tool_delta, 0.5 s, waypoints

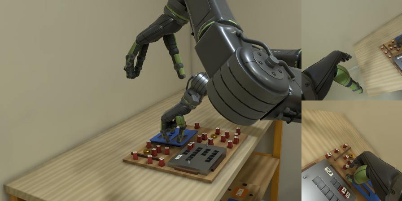R 56 445 1049, 0 100 0, -97 0 24, 12, tips 15 27 125, 15 66 125, 6 43 71, -10 41 62, -22 40 57. L 8 146 744, 0 100 0, 91 0 -41, 96, tips 15 12 123, 21 -106 124, 4 -106 125, -13 -107 122, -28 -104 102. Base. Camera 515, -1 27 96, 100 5 0

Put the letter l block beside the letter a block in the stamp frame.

R504520509500500486501t500500500i500500500m500500502r500500503l501500502 L500500500 B500500500
